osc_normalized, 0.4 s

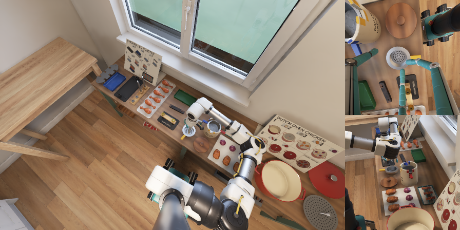R 417 86 136, 1 0 -100, -69 73 -1, 65, tips 0 -82 200, 15 9 199, -15 9 199. Camera 39 25 1143, 37 21 -90, 48 -88 0

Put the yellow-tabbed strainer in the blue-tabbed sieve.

[-0.344, 0.114, -0.242, -0.001, 0.004, 0.666, 0.25, 0.000, 0.000, 0.000, 0.000, 0.000, 0.000, 0.000, 0.000, 0.000]
